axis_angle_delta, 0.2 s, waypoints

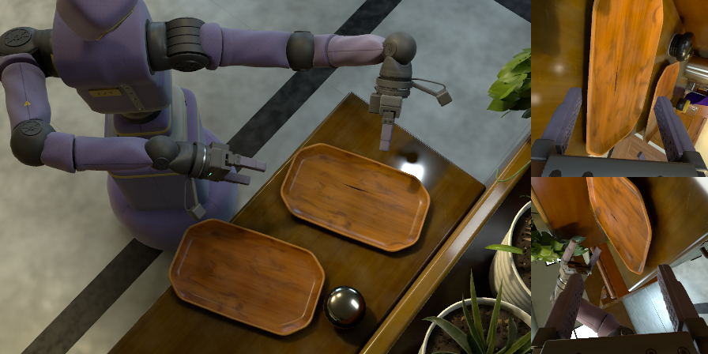R 340 278 89, 12 90 -42, -6 -41 -91, 68. L 287 547 80, 76 -14 -64, 59 -28 76, 68. Camera 795 288 1161, -38 1 -92, 7 100 -2

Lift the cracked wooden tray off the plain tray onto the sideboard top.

right position: -0.2 -0.6 1.9; rotation: -0.16 0.11 0.98 0.2
left position: -0.1 -0.7 1.4; rotation: -0.43 -0.30 -0.85 0.2
